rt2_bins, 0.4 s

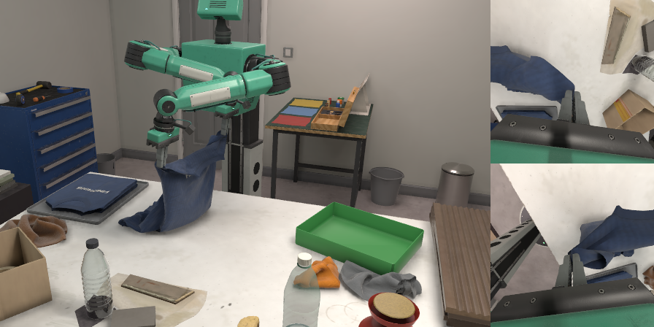R 297 171 1154, 0 -15 -99, 100 5 -1, 4. L 714 198 1155, 1 -15 -99, 100 6 0, 3. Base. Camera 1778 1155 1687, -80 -48 -35, -52 86 2

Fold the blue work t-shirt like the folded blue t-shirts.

0 128 128 128 128 128 128 252 127 128 128 128 128 128 252 128 128 128
